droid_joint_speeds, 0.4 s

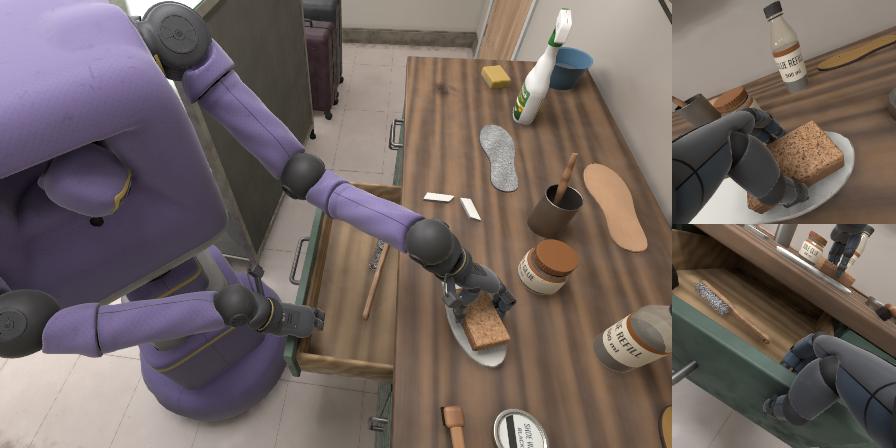R joints 58 -17 -96 49 -134 36 -141, 418 218 94, -16 12 -98, 70 71 -2, 22, tips 17 14 106, 26 52 105, 7 52 105. L joints 43 18 2 66 -9 -71 62, 644 462 211, 27 -12 -96, -43 -90 0, 56, tips 17 -5 106, 26 -77 106, 7 -77 106. Torso joints 366. Camera 710 111 834, -50 34 -80, 60 80 -3

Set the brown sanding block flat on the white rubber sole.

[0.00, 0.00, 0.00, -0.01, 0.01, 0.00, -0.01, 0.92, 0.000, 0.000, 0.000, 0.000, 0.000, 0.000, 0.000, 0.000, 0.000, -0.02, -0.01, 0.00, -0.06, -0.01, 0.07, 0.02, 0.51, 0.000, 0.000, 0.000, 0.000, 0.000, 0.000, 0.000, 0.000, 0.000, 0.000]
